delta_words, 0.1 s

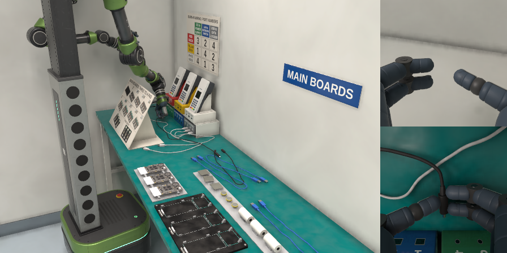R -171 744 1959, 0 100 1, -50 -1 87, 6, tips 0 -12 129, 12 11 130, -12 11 130. L -321 293 2166, 81 -19 55, 15 98 10, 23, tips 0 20 130, 12 -20 130, -12 -19 130. Base. Camera 1557, 0 38 93, 100 0 0

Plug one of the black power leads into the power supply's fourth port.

R up 26 close 6t500503499i500499499m500497499 L right 0 close 1t500500499i500500500m500500500
